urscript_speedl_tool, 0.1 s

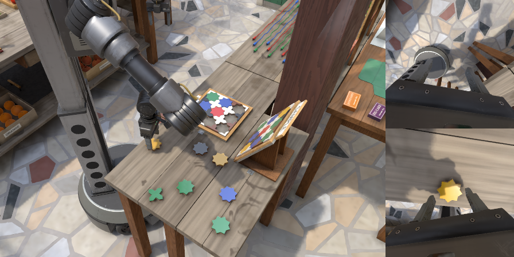R -164 1035 859, 0 100 0, -26 0 -97, 72. L -168 895 1511, 0 100 -1, 99 0 -11, 80. Base. Camera 1879, 0 75 66, 100 0 0

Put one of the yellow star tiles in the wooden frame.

speedl(in_tool([-0.004, 0.001, 0.036, 0.00, 0.00, 0.00]), a=5) # right
rq_move(88) # right
speedl(in_tool([0.000, 0.000, 0.000, 0.00, 0.00, 0.00]), a=5) # left
rq_move(70) # left
set_base([0.000, 0.000, 0.00])
